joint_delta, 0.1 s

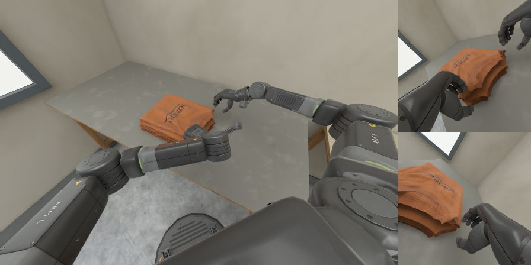R joints 69 69 -77 88 106 -30 -29, 560 -354 110, 24 16 -96, 81 51 29, 38, tips 15 20 124, 21 74 125, 4 74 125, -12 74 122, -28 76 109. L joints 67 -11 -87 96 16 -111 108, 400 -165 110, 23 -11 -97, -94 -26 -20, 38, tips 15 -20 125, 21 -73 125, 4 -73 125, -13 -74 122, -28 -76 109. Torso joints 289. Base. Head -22 48. Camera 86 -33 575, 59 -25 -77, -37 -93 1

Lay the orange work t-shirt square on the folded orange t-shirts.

R529511493515464469548501t500500500i500500500m500500500r500500500l500499500 L524509514522545505500500t500499500i500500500m500500500r500501500l500500500 T499 B500500500
